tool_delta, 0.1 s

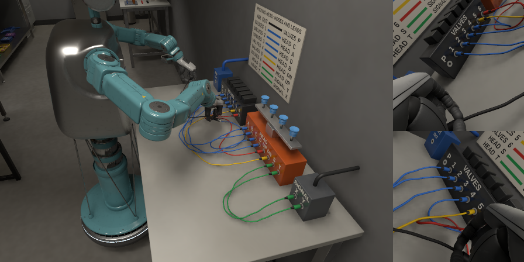R 75 658 962, 0 100 2, 69 -2 72, 0, tips 17 38 105, 20 52 107, 6 45 63. L -37 659 1310, 2 100 -2, -97 2 23, 0, tips 16 -38 106, 19 -53 109, 6 -45 63. Base. Camera 716, 0 60 80, 100 0 0

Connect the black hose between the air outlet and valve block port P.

R510513498499500482500t501511494i502489493m500500500 L494490499502501518500t503487493i503512492m500500500 B500500500
